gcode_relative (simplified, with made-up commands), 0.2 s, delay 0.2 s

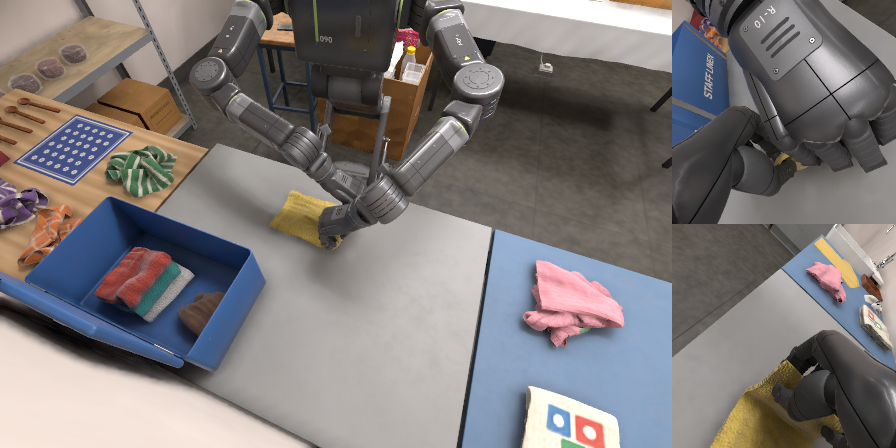R 480 128 843, 0 6 -100, 6 100 6, 3, tips 16 42 122, 20 61 126, 4 59 126, -13 54 122, -28 55 109. L 573 117 843, 0 6 -100, 6 100 6, 0, tips 17 -42 123, 22 -58 126, 4 -55 124, -13 -52 122, -28 -53 109. Base. Camera 964 209 1514, -53 -13 -84, -24 97 0

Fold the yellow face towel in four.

T1 G91 G1 X0.3 Y-0.2 Z0.0 A0.0 B0.0 C0.0 S0.0
T2 G91 G1 X-0.2 Y-0.4 Z0.1
